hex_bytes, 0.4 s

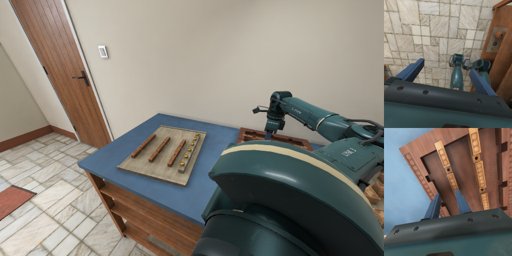R 367 379 539, 0 100 0, 53 1 85, 36. L -379 319 -179, -1 100 0, 54 1 84, 110. Base. Head -57 30. Camera 468, 0 50 87, 100 0 0

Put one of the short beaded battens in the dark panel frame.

C844F47B17ED7FCC18ACF800800800800800800000800800800800800
